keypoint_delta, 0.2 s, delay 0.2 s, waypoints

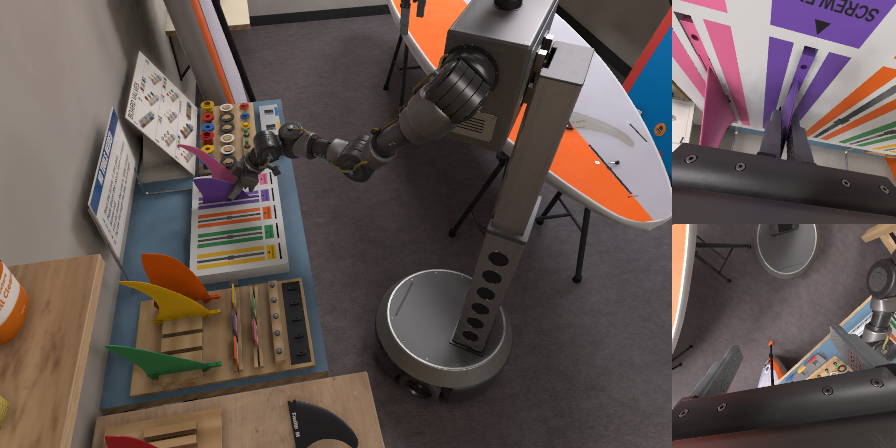R 201 597 1316, 0 100 0, -46 0 -89, 110. L -339 1052 1123, -60 79 -11, 17 -1 -99, 9. Base. Camera 1105, -1 73 68, 100 1 0

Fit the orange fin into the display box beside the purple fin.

R500500501 L500501502503502483497502517 B500500499
